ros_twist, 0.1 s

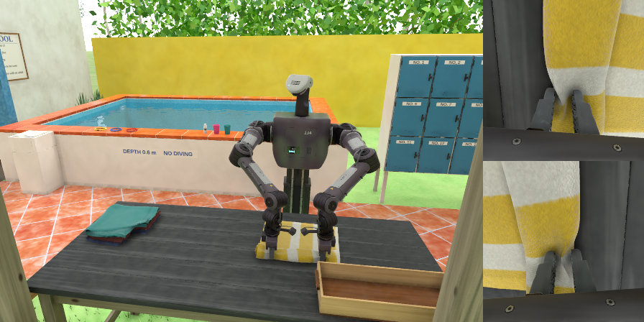R 526 -108 28, -18 0 -98, 98 0 -18, 18. L 521 110 28, -17 0 -99, -99 0 17, 20. Base. Camera 1750 -44 898, -93 -15 -34, -16 99 -1

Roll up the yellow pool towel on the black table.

right_twist: {linear: {x: -0.006, y: -0.002, z: 0.001}, angular: {x: 0.02, y: -0.05, z: 0.00}}
right_gripper: {position: 0.013}
left_twist: {linear: {x: -0.008, y: -0.002, z: 0.000}, angular: {x: 0.00, y: 0.00, z: 0.00}}
left_gripper: {position: 0.014}
cmd_vel: {linear: {x: 0.000, y: 0.000}, angular: {z: 0.00}}
